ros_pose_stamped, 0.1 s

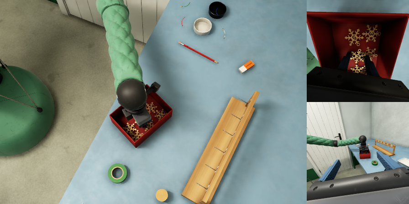R 720 -242 279, 17 98 -7, 98 -16 11, 110. L 867 228 19, 7 4 -100, 90 -43 4, 41. Camera 1109 -35 1042, -22 31 -93, 82 57 0
right_pose: {position: {x: 0.7200, y: -0.2418, z: 0.2788}, orientation: {x: -0.533, y: -0.501, z: -0.544, w: 0.411}}
right_gripper: {position: 0.1100}
left_pose: {position: {x: 0.8670, y: 0.2282, z: 0.0185}, orientation: {x: 0.846, y: 0.532, z: 0.039, w: 0.002}}
left_gripper: {position: 0.0414}

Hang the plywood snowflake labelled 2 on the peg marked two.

right_pose: {position: {x: 0.7200, y: -0.2419, z: 0.2788}, orientation: {x: -0.534, y: -0.501, z: -0.544, w: 0.410}}
left_pose: {position: {x: 0.8670, y: 0.2283, z: 0.0177}, orientation: {x: 0.846, y: 0.532, z: 0.039, w: 0.001}}
left_gripper: {position: 0.0387}
